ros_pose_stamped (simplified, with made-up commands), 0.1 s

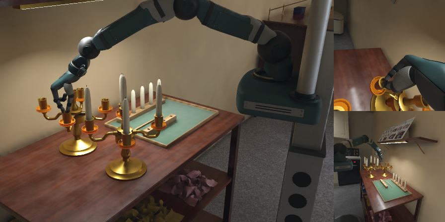R 732 297 993, -10 5 -99, 96 27 -9, 0, tips 15 37 124, 16 56 125, 6 44 74. Base. Camera -34 1277 1503, 33 -86 -40, -93 -36 2
pose: {position: {x: 0.7324, y: 0.2968, z: 0.9927}, orientation: {x: -0.603, y: -0.796, z: 0.012, w: 0.055}}
gripper: {position: 0.0000}
thumb: {thumb_x: 0.0151, thumb_y: 0.0371, thumb_z: 0.1243}
index: {index_x: 0.0164, index_y: 0.0562, index_z: 0.1253}
middle: {middle_x: 0.0063, middle_y: 0.0437, middle_z: 0.0742}
base: {forward: 0.0000, left: 0.0000, turn_left: 0.000}

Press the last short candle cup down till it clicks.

pose: {position: {x: 0.7317, y: 0.2948, z: 0.9846}, orientation: {x: -0.603, y: -0.796, z: 0.013, w: 0.056}}
thumb: {thumb_x: 0.0156, thumb_y: 0.0366, thumb_z: 0.1248}
index: {index_x: 0.0163, index_y: 0.0571, index_z: 0.1259}
middle: {middle_x: 0.0063, middle_y: 0.0437, middle_z: 0.0743}
